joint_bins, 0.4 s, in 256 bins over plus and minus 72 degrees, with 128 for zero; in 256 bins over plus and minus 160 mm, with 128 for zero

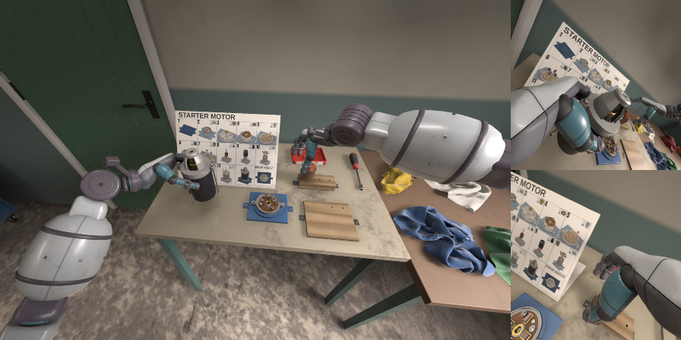R joints 104 50 -87 107 58 -55 61, 767 -112 148, -3 22 -97, 99 16 0, 81, tips 21 8 153, 33 109 155, 9 109 155. L joints 25 34 10 117 85 -60 40, 628 234 179, 3 -95 -30, -100 -5 8, 77, tips 13 -11 153, 32 -106 155, 8 -110 155. Torso joints 466. Base. Camera 208 9 610, 72 7 -69, 9 -100 0

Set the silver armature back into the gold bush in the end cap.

123 132 129 119 143 141 107 151 128 132 127 128 125 128 128 125 128 128 128 128 128 128 128 128 133 128 128 128 128 128 128 128 128 128 128 128 128 128
